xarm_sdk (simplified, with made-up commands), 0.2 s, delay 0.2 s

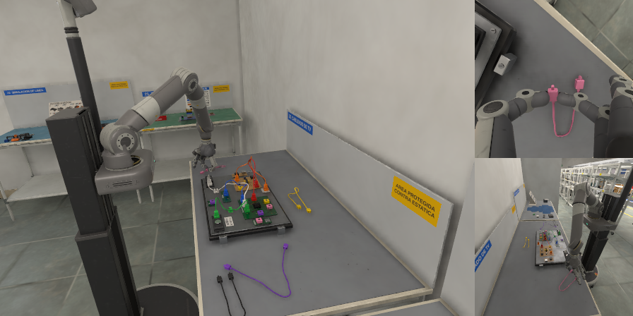R 432 459 40, -3 6 -100, -51 86 7, 11, tips 0 -19 157, 30 103 173, 0 15 159, -30 105 172. Base. Camera 302 -1188 739, 18 92 -36, 98 -21 -6
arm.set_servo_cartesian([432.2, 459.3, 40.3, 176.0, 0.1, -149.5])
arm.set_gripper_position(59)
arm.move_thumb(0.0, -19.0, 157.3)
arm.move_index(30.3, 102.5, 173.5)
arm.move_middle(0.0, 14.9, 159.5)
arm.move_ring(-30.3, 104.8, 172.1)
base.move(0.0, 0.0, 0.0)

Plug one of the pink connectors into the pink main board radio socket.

arm.set_servo_cartesian([421.9, 426.8, 76.6, 176.7, -0.4, -177.9])
arm.set_gripper_position(0)
arm.move_thumb(0.0, -14.4, 155.0)
arm.move_index(30.3, 100.5, 173.8)
arm.move_middle(0.0, 7.4, 155.8)
arm.move_ring(-30.3, 100.7, 173.8)
